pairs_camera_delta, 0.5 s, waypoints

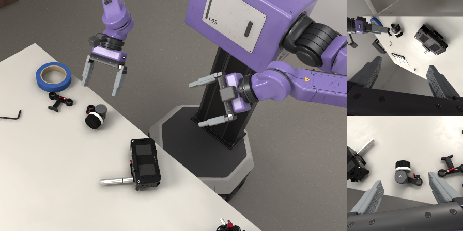R -222 -86 1256, -28 95 16, -92 -31 23, 94. L 68 -30 1069, -84 25 48, 23 97 -9, 94. Camera 1840, 14 -59 -79

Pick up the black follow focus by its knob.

R: position x=+3 y=+27 z=-4 rotation rx=-0.2 ry=+4.5 rz=+4.3 | L: position x=+1 y=+0 z=+0 rotation rx=+30.3 ry=-9.0 rz=-16.8
